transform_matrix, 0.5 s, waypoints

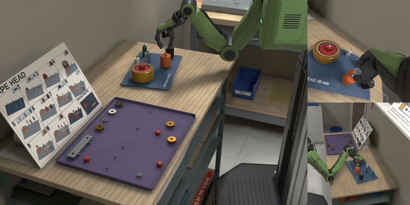R 517 -232 122, 0 0 -100, 95 -33 0, 23, tips 15 27 125, 24 64 126, 6 65 125, -10 43 56. Base. Camera 386 1500 918, 9 -84 -54, -100 -10 -2
matrix: 0.326 0.945 -0.003 0.517 0.945 -0.326 0.003 -0.232 0.002 -0.003 -1.000 0.122; gripper: 0.023; thumb: 0.015 0.027 0.125; index: 0.024 0.064 0.126; middle: 0.006 0.065 0.125; ring: -0.010 0.043 0.056
base: 0.000 0.000 0.000

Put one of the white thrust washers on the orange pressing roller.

matrix: 0.321 0.947 -0.002 0.515 0.947 -0.321 0.002 -0.235 0.001 -0.003 -1.000 0.114; gripper: 0.008; thumb: 0.016 0.038 0.122; index: 0.023 0.059 0.124; middle: 0.006 0.060 0.123
base: 0.000 0.000 0.002
